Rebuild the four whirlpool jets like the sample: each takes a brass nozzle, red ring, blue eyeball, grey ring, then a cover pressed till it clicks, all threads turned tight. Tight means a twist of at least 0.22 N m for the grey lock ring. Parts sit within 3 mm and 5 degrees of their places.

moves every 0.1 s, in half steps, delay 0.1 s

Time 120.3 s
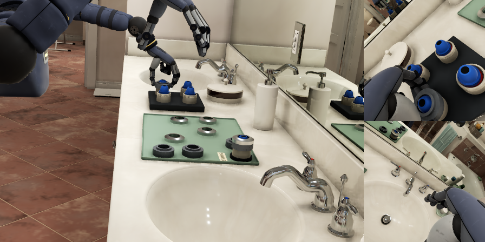C518 R499543505500600500600500498096t515488623i521606624m504606625r487607622l472604602e432544459 L494610714499600500400499504050t515486624i524422625m506421625r490460559l479460553e393548732

L500500502500574500500
L500500502500574502500r500499499l500499499
L500500502498582502500
L500500502498598502500
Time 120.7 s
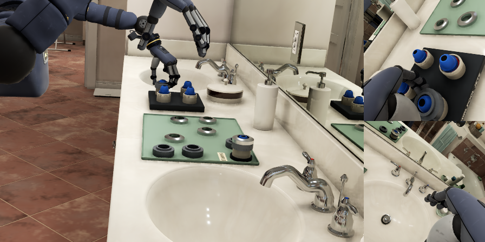C518 R499543505500600500600500498096t515488623i521606624m504606625r487607622l472604602e432544459 L494610715500600501416499555050t516486624i524421625m506421625r490459557l479460552e397549732

L500500502498612502500t499485498r499499499l500499499
L500500502498618502500e609506471
L502500500498618500500
L502500500500618502500e614498451
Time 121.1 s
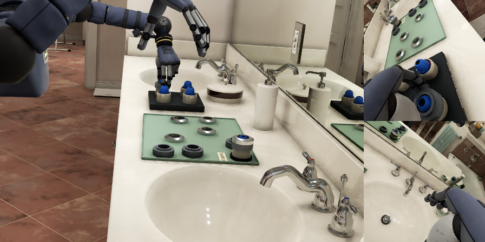C518 R499543505500600500600500498096t515488623i521606624m504606625r487607622l472604602e432544459 L494610715500600500480500598050t515486624i524421625m506421625r490458556l478459551e416551728

L500500500500600502500
L500498500500556502500
L500498500500518502500
hold
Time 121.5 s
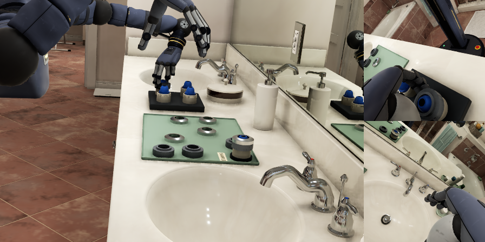C518 R499543505500600500600500498096t515488623i521606624m504606625r487607622l472604602e433545459 L494610715501600500545500589050t515486624i524421625m506421625r490457556l478459551e433551720

hold
Lt499491499i500505499m500505499
L500500498500492500500t500499500i500501500m500501500
L500500498500452500500t500501500i500499500m500499500e465496521
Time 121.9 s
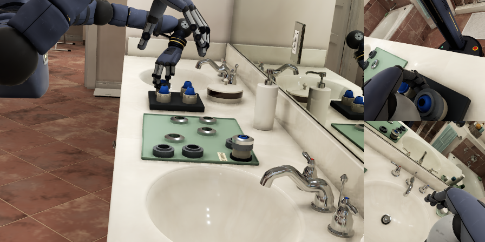C518 R499543505500600500600500498096t515488623i521606624m504606625r487607622l472604602e433545459 L494610715500600500546500589050t515486624i524421625m506421625r490457556l478459551e434551720

L502500500500408500500t500502500i500497500m500497500
L500500502500386500500t501502500i500496500m500496500
L498500502498382500500t501502500e389494541
L498498500498386498500r500500501l500500501
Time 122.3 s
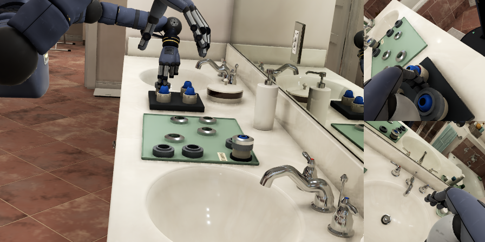C518 R499543505500600500600500498096t515488623i521606624m504606625r487607622l472604602e433544459 L494610715500600501492499600056t515489624i524418625m506418625r490457556l478459551e420551727

L498498498500390498500r500500503l500501504
L500498498500402498500r500501504l500501503
L500498500498416498500r500502507l501502505
L500500500498422498500r500501504l501500503
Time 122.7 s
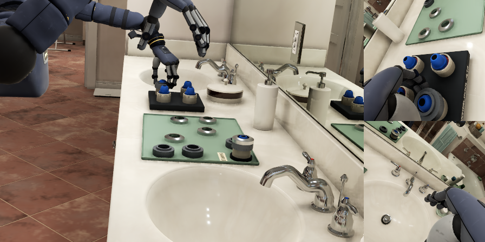C518 R499543505500600500600500498096t515488623i521606624m504606625r487607622l472604602e432544459 L494610715499600501423499564058t515490624i524417625m506416625r490458559l478459554e400549731

L500500500500426500500r500499504l500500503
L500500498500428500500r500500502l500500502
L500500498500428500500r500501503
L500500500500426500500
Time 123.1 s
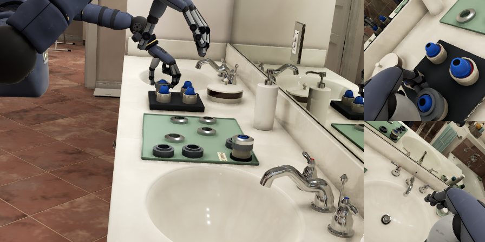C518 R499543505500600500600500498096t515488623i521606624m504606625r487607622l472604602e432544459 L494610715500600500401500514058t515490624i524417625m506416625r490458564l478460557e393548732

L502500502500420500500l501500501
L502500502500416500500
L502500502500406500500
L502500502500394500500l500501501e580500491
